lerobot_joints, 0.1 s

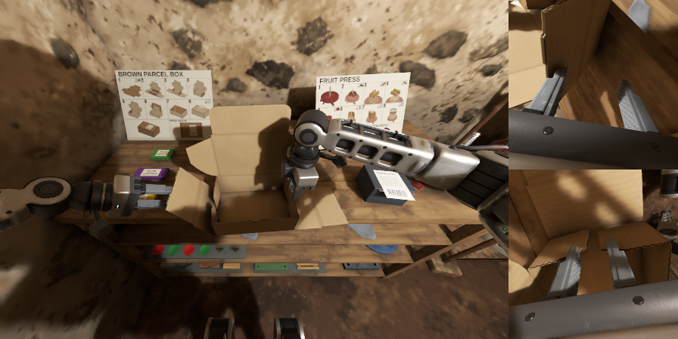R joints 71 34 -78 103 75 -94 -28, 426 -115 887, 1 1 -100, -100 -8 -1, 31. L joints 33 85 -60 117 130 -27 7, 394 236 901, 40 -72 -56, -5 60 -80, 59. Torso joints 406. Base. Head 0 45. Camera 120 0 1281, 71 0 -71, 0 -100 0
{"right_j1.pos": 71.0, "right_j2.pos": 34.3, "right_j3.pos": -78.3, "right_j4.pos": 103.3, "right_j5.pos": 74.7, "right_j6.pos": -93.6, "right_j7.pos": -27.8, "right_grip.pos": 28, "left_j1.pos": 32.9, "left_j2.pos": 85.5, "left_j3.pos": -59.9, "left_j4.pos": 117.2, "left_j5.pos": 129.7, "left_j6.pos": -27.1, "left_j7.pos": 6.6, "left_grip.pos": 53, "t1.pos": 405.6, "forward.pos": 0.0, "left.pos": 0.0, "turn_left.pos": 0.0, "pan.pos": -0.1, "tilt.pos": 45.0}

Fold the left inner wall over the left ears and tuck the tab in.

{"right_j1.pos": 70.2, "right_j2.pos": 34.2, "right_j3.pos": -78.9, "right_j4.pos": 102.7, "right_j5.pos": 74.3, "right_j6.pos": -93.2, "right_j7.pos": -28.0, "right_grip.pos": 29, "left_j1.pos": 39.2, "left_j2.pos": 82.0, "left_j3.pos": -61.2, "left_j4.pos": 122.6, "left_j5.pos": 105.5, "left_j6.pos": -28.6, "left_j7.pos": 32.9, "left_grip.pos": 57, "t1.pos": 405.0, "forward.pos": 0.0, "left.pos": 0.0, "turn_left.pos": 0.0, "pan.pos": 0.0, "tilt.pos": 45.0}
